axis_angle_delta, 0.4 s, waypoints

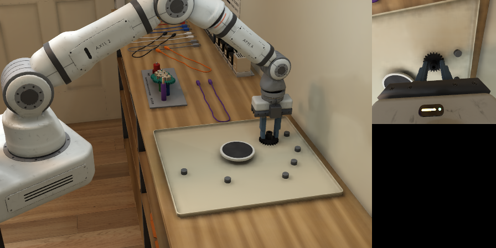R 689 -227 30, 0 1 -100, 85 -53 0, 30. Base. Camera -367 -1116 837, 55 67 -49, 77 -64 -1

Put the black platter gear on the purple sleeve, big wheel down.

position: 0.0 -0.1 -0.3; rotation: -0.99 0.16 -0.02 0.5; gripper: 1.0
base: 0.0 0.0 0.0
